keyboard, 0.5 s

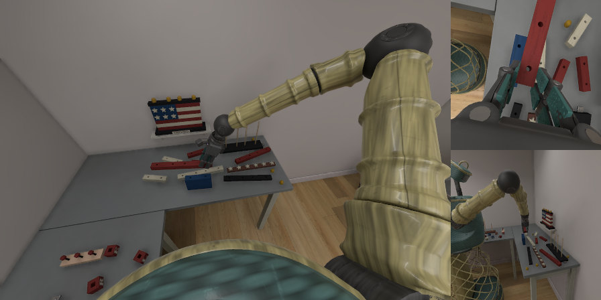R -100 550 490, -42 91 -2, -5 1 100, 30. Base. Head -12 44. Camera 727, 0 69 72, 100 0 0

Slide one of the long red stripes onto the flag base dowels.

> d83 r22 w80 q2 x30
